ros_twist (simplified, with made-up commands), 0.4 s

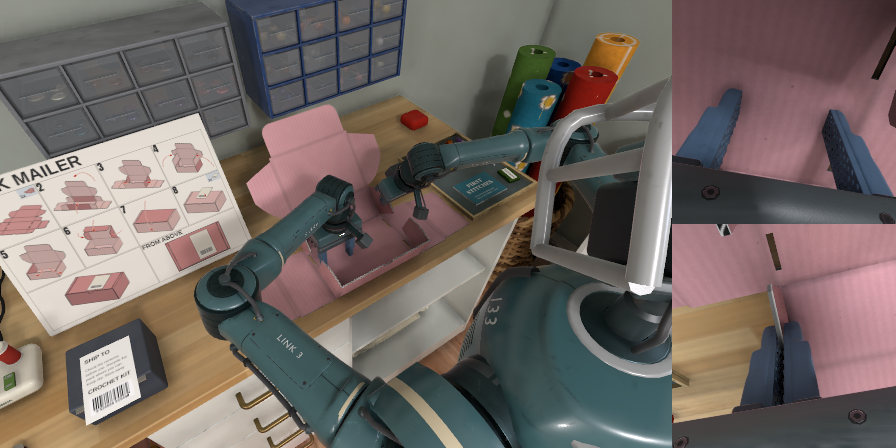R 534 -120 76, 50 1 -87, 1 100 1, 3. L 492 58 15, 3 0 -100, 2 100 0, 60. Base. Camera 29 325 706, 59 -34 -73, -54 -84 -4

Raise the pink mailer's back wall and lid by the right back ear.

right_twist: {linear: {x: -0.071, y: -0.001, z: -0.057}, angular: {x: -0.01, y: 0.00, z: 0.01}}
right_gripper: {position: 0.005}
left_twist: {linear: {x: 0.000, y: 0.000, z: 0.000}, angular: {x: 0.00, y: 0.00, z: 0.00}}
left_gripper: {position: 0.061}
cmd_vel: {linear: {x: 0.000, y: 0.000}, angular: {z: 0.000}}
